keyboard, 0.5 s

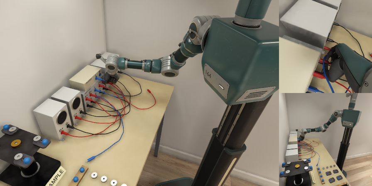R -188 700 1011, -44 89 -13, 36 30 88, 0, tips 16 36 106, 19 57 108, 6 45 63, -10 43 57, -22 42 51. Base. Camera 776, 3 60 80, 100 -4 0

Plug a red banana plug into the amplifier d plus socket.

> a5 w1 thumb 1 4 -5 index 2 -4 -5
